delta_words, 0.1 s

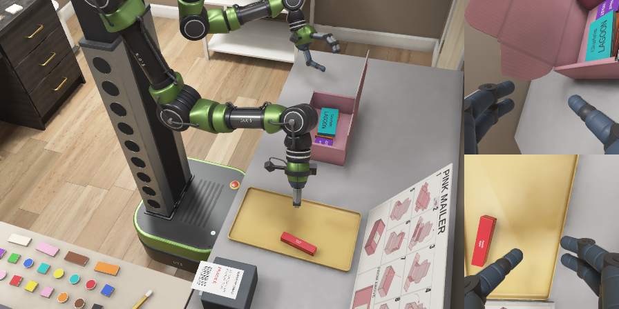R 92 993 725, 2 100 8, 12 -8 99, 44, tips 0 -31 146, 12 30 147, -12 30 147. L 243 940 1241, 63 31 -71, -47 88 -3, 63, tips 0 41 145, 12 -40 146, -12 -40 146. Base. Camera 1096, -7 75 66, 100 9 0

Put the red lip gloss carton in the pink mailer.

R left 15 down 3 near 39 tipnear 2 cw 12 tipleft 1 close 6t500502500i500499500m500498500 L right 0 tipaway 0 open 1i500500500m500500500 B500500500
